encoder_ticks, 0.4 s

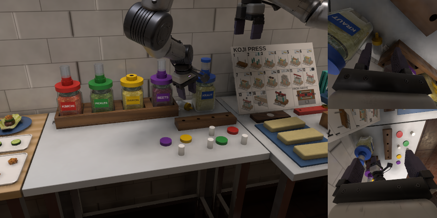R joints -28 -1 -38 137 -19 -114 -53, 160 -61 350, -1 1 -100, -98 17 1, 94. L joints 2 27 -55 90 24 -57 57, 276 116 106, 7 -23 -97, -14 96 -24, 46. Torso joints 700. Base. Camera -560 677 515, 79 -43 -44, -47 -88 0
1735,2035,1614,3610,1835,745,1440,94,2075,2355,1418,3074,2321,1401,2702,46,700,0,0,2048

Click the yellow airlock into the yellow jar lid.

1735,2036,1614,3610,1835,745,1440,94,2082,2322,1413,2999,2318,1443,2683,46,700,0,0,2048
